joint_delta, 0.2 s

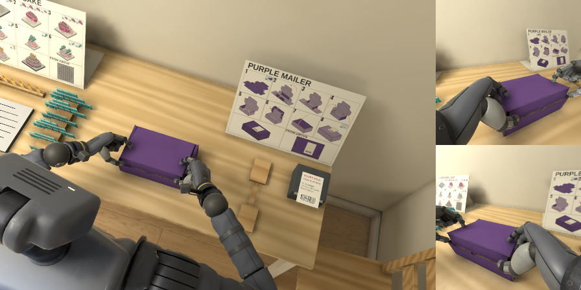R joints 4 51 -37 122 34 -31 57, 429 -107 108, 4 66 -75, 99 10 14, 30, tips 16 16 125, 15 78 125, 6 44 70, -10 41 62, -22 40 56. L joints 0 44 -34 124 27 -37 58, 425 86 108, 7 -65 -75, -99 6 -14, 30, tips 16 -17 124, 15 -79 126, 7 -43 69, -10 -41 61, -22 -39 55. Torso joints 785. Base. Camera -7 -277 1265, 44 6 -89, 31 -95 9

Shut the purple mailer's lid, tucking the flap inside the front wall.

R586484459506538335501501t500499500i500500500m500500501r500500500l500500500 L584486460503538335506501t500500500i500501500m500500500r500500500l500500500 B500500500
